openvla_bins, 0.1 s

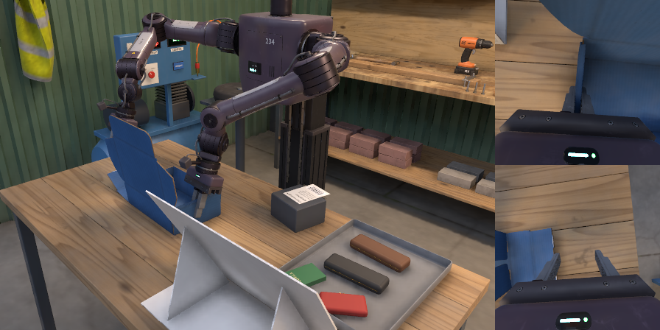R -454 -50 1495, -27 95 17, -68 -31 67, 67. L -146 133 1213, -26 95 17, -68 -30 66, 8. Base. Camera 666, 1 -91 -41

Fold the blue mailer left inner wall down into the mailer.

128 136 130 133 126 132 155 128 128 128 128 128 128 0 128 128 128
